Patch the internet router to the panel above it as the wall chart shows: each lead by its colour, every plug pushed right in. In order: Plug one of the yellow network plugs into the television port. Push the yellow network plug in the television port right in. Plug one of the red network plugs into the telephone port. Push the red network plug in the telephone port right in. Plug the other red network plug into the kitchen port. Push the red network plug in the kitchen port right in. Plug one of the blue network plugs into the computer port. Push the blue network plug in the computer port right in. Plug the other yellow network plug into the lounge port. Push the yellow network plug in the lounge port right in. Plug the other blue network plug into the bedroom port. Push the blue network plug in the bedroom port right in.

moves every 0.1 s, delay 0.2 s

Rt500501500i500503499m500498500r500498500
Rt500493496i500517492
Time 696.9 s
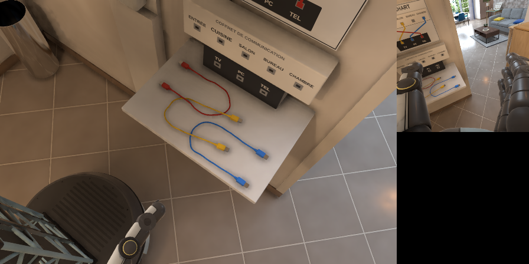C565 R496622250581520555550524417152t500408676i530590678m500590678r470590678e439493230

Rt500508503i500517491m500482505r500482505
Rt500528509i500517490m500482505r500482505
Rt500528510i500516490m500482505r500482505
Rt500524507i500516489m500482503r500482503
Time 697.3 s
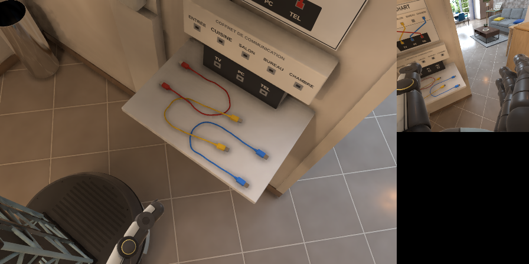C565 R496622250581520555550524417141t500413678i530606670m500577682r470577682e439493230

Rt500515503i500514489m500482503r500482503
Ri500508493m500481502r500481502
Rt500508501i500506495m500481501r500481501
Rt500507500i500506495m500482500r500482500
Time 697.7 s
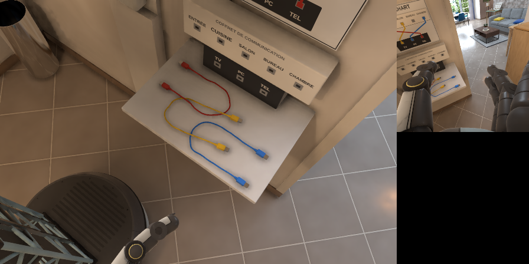C565 R496622250581520555550524417096t500437685i530622660m500557686r470557686e439493230

Rt500507500i500502498m500482499r500482499
Rt500506499i500501499m500486498r500482498
Rt500507499m500490498r500482497
Rt500507499i500502498m500493498r500482497
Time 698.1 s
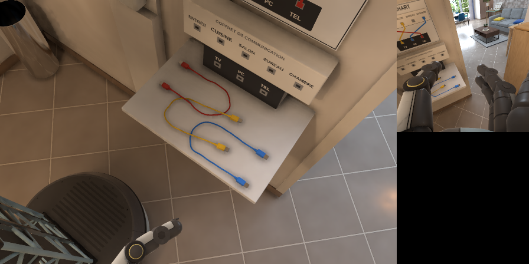C565 R496622250581520555550524417067t500445685i530625657m500535685r470535685e439493230

R503504506499501502500t500509499m500494498r500483496
R509511514498503505500t500510498m500494498r500483495
R516518525497505509500t500510497m500495497r500483494
R521523532496506512500t500510497m500496497r500484493
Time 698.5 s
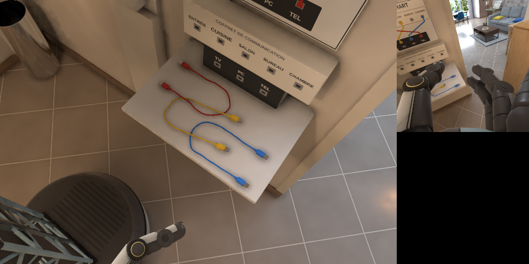C565 R498624253582524553547525416050t500453684i530625657m500527682r470514681e441493232

R522525537496507513500t500511496m500496497r500484492
R521526538496507513500t500511496m500497498r500485492
R520526539495507513500t500511495r500485491
R519526539495507513500r500488492
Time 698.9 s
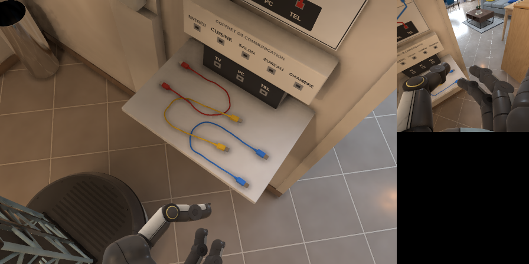C565 R508635267580540544535529411033t500466680i530625657m500522679r470495672e452492244

R517525541496508512500r500492493
R516525542496508511500r500495494
R515525542496508511500r500497495
R516525542496508510500r500497495
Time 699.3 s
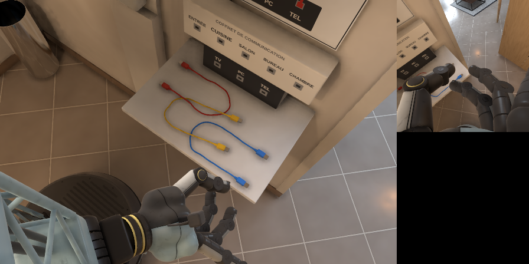C565 R516647284576556533520529406025t500473676i530625657m500521678r470483663e464493260

R515524542495508508500r500497495
R513524543495509507500r500497495
R511525544495509507500r500497495
R510525545495509506500r500498495
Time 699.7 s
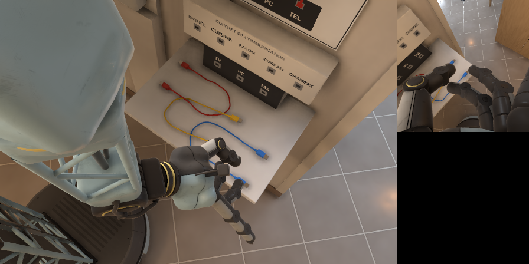C565 R523658301571567522505526404024t500473676i530625657m500521678r470479657e475497279

R509525545495509505500r500498495
R506525545495510504500r500498495
R503525545494510503500r500498495
R501526545494510502500r500499495
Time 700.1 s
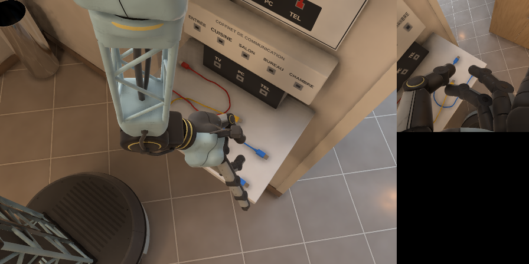C565 R527669320568573508490520403024t500473676i530625657m500521678r470476651e484504304

R498527545494510501500r500499495
R496527544494509500500r500499495
R494528543495509499500r500499495
R492528542495510498500r500499495e494533566
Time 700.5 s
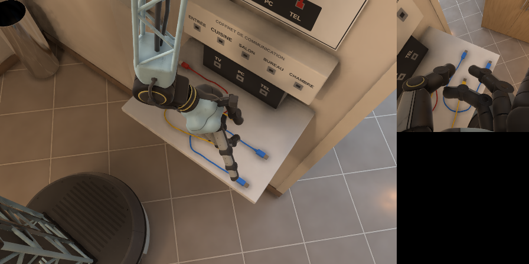C565 R527681339566575494477512404024t500473676i530625657m500521678r470475644e488514333

R491529542495510498500r500499495
R489530542495510497500r500499495
R487531540495509497500r500500495
R486531539495509497500r500500495
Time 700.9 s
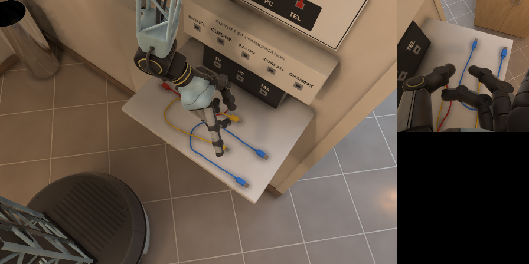C565 R524694357566573479463507407024t500473676i530625657m500521678r470474638e485529358

R488529532496508497500r500500495
R491526523498506498500r500500495
R495517512499503499500r500500495
Rr500500495
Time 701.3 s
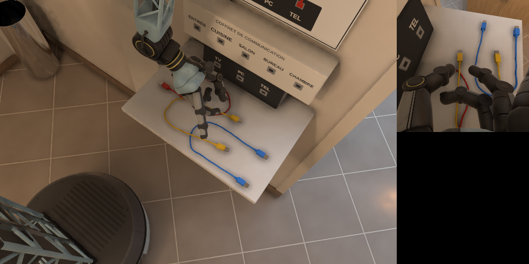C565 R519706371565569468453504412024t500473676i530625657m500521678r470473632e481545374

Rr500500495
Rr500500495
Rr500501495
Rr500501495
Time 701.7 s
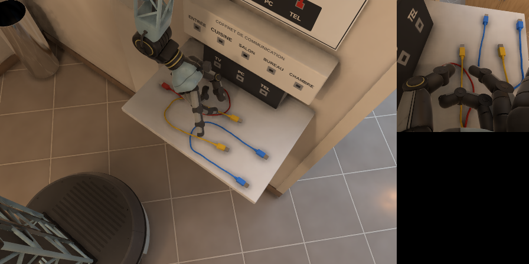C565 R518708372565569467452503412024t500473676i530625657m500521678r470474625e481547376

R505501498i500501499r500500499
R521506490r500500499
R534511484500499499500r500500499
R530517485
R518521491500498500500
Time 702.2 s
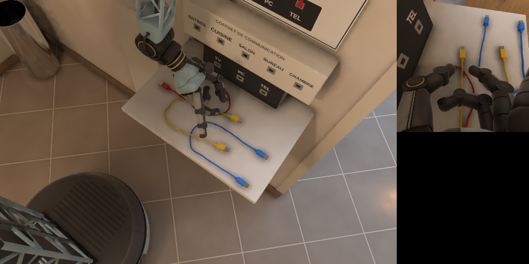C565 R524710369565568467452503412024t500473676i530625657m500521678r470474622e483549372

R507518497r500500499
R501513499r500500499
R500507500
Rr500500499
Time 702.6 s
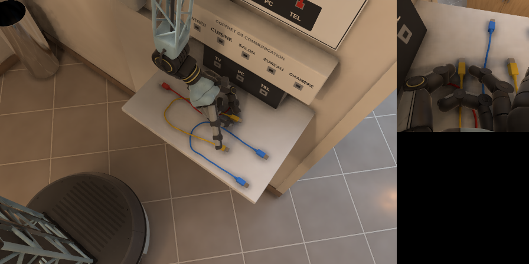C565 R531717365566568468454503411024t500474676i530625657m500521678r470474621e485556371

Rt500499500
R500507500
R500506500
R500503500
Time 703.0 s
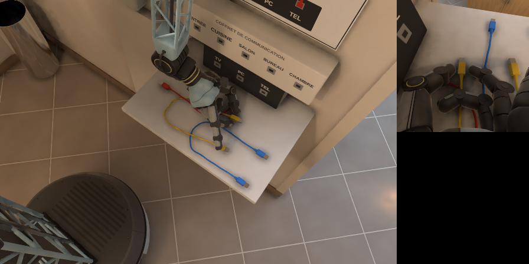C565 R531717365567567468454503411024t500473676i530625657m500521678r470475620e485556371

R500499500
hold
hold
Rt500501500
hold
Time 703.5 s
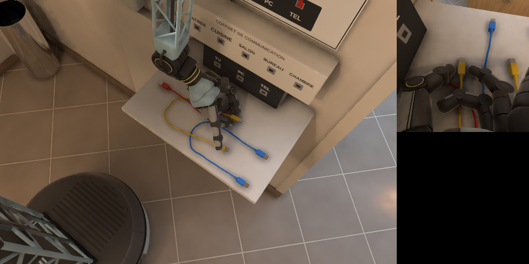C565 R531717365566568468454503411024t500473676i530625657m500521678r470475620e485555370

hold
Rt500502501
Rm500496499
Rt500502501
Rt500502501
Rt500502501m500496499
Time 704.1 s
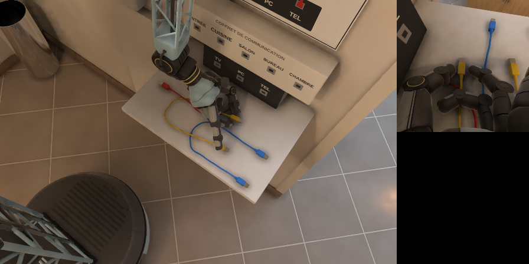C565 R531717365566568468454503411021t500475676i530625657m500520678r470475620e485555370

R500500500t500503501m500496499
Rm500496499
Rt500504500m500496499
Rt500505499m500496498
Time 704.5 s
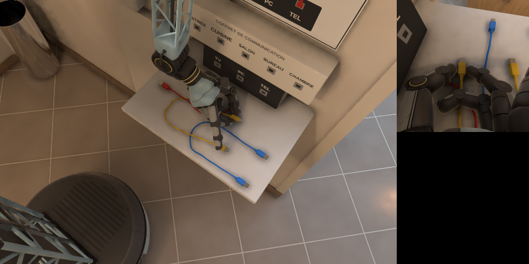C565 R531716365566568468454503411015t500476678i530625657m500515677r470475620e485555370

Rt500506498m500496498
Rt500507498
Rt500507498
Rt500507498m500496499
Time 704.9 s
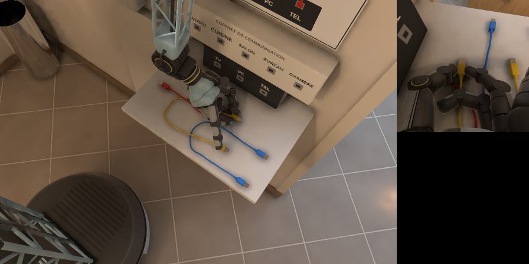C565 R531716365566568468454504411011t500478677i530625657m500513676r470475620e485555370

hold
hold
Rm500494498
hold
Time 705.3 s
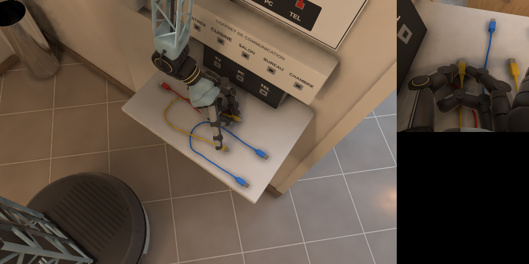C565 R531716365566568468454504411011t500480677i530625657m500515677r470475620e485555370

Rt500505498
hold
hold
hold
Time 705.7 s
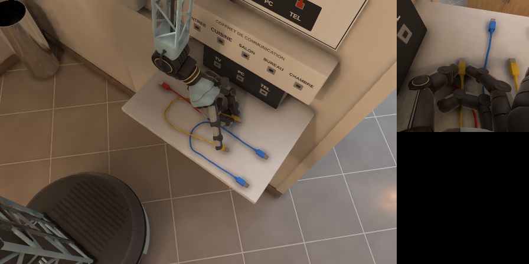C565 R531716365566568468454503411010t500481677i530625657m500515677r470475620e485555370

hold
R500503500
R500506500
R499507500
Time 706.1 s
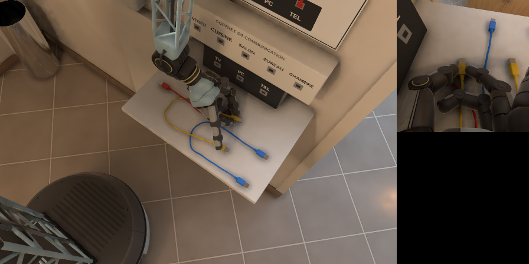C565 R531717365566568468454503411010t500481677i530625657m500515677r470475620e485555370

R499505499
R499500499
R499494499
R499484498t500503499
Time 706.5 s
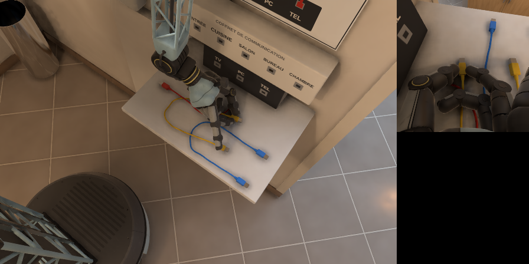C565 R531717365567568469454504411010t500481676i530625657m500515677r470475620e485555370

R498477498
R498484498
hold
hold
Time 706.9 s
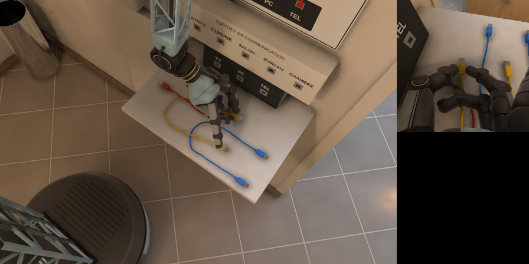C565 R530710364566568469454504411011t500481676i530625657m500515677r470475620e485548369

Rm500494498
R499498500
R497494501500496500500
R495490503500491500500
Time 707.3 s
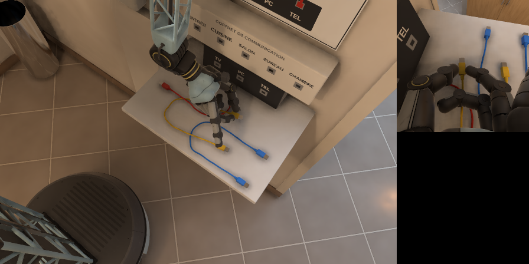C565 R530710364566568468454503411011t500481676i530625657m500515677r470475620e485548370

R492489506500487500500
R490491509500484500500
R488494511499483500500
R489495511500483499500
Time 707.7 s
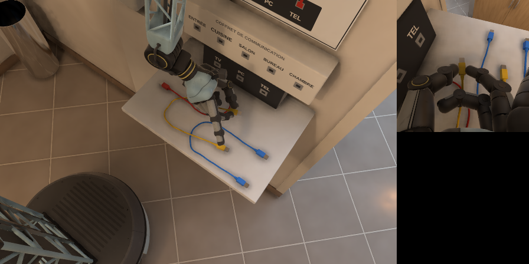C565 R528706367570568478468503405011t500480676i530625657m500515677r470475620e484543370

R489496512500483499500
R489497512500483500500
R489496513500483500500
R489497512500483499500
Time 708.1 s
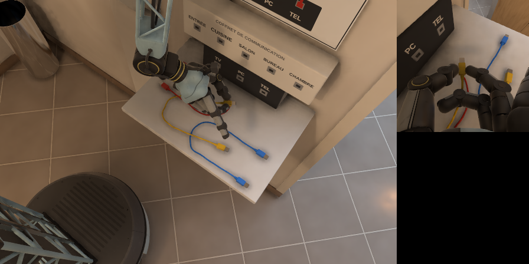C565 R523704372574568496493502400011t500480676i530625657m500515677r470475620e483542370

R489497512500483499500
R490498512500483500500
R490499512500483500500
R489500511500483500500
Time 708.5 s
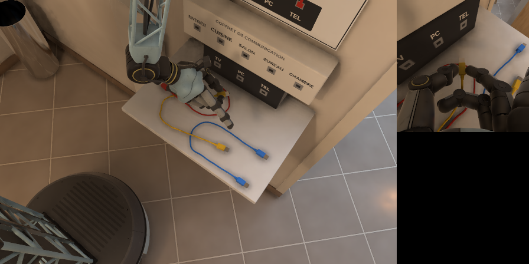C565 R519702379573567514518501402011t500480676i530625657m500515677r470475620e483541369

R489500511501482500500
R490501512501482500500
R490503511500483500500
R491505511500483499500e502506499
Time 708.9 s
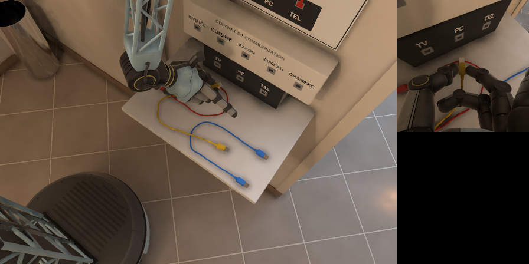C565 R514702384567567532543501410011t500480676i530625657m500515677r470475620e484542368

R491506512501483499500e502508500
R493506512501483500500
R496506512500485500500
R500506511500488500500
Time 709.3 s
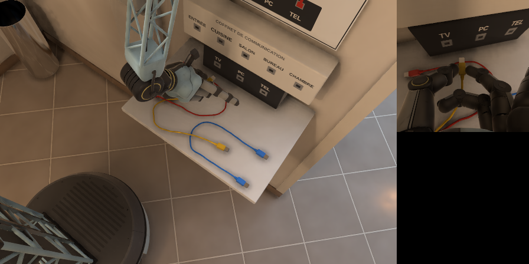C565 R510704390557566548564500423011t500480676i530625657m500515677r470475620e485544368

R504504512500493500500
R508501512
R506499508
hold
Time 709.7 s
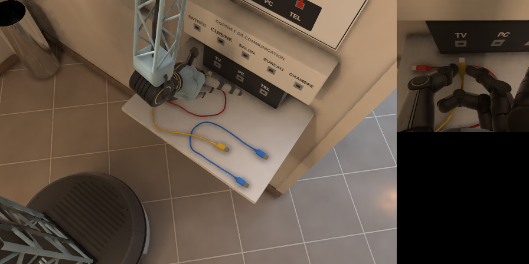C565 R511706396550566556574500433011t500480676i530625657m500515677r470475620e485546367

hold
hold
R504500504500499501500
R507499507500498502500
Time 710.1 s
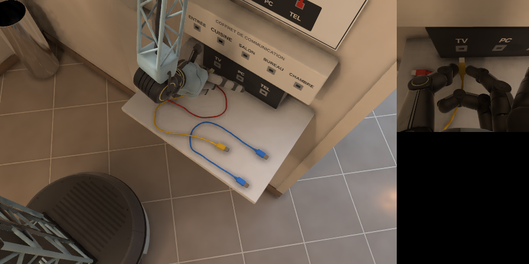C565 R512706397550566556574500433011t500480676i530625657m500515677r470475620e485545367

R508499508
R505499507
R503499505
hold
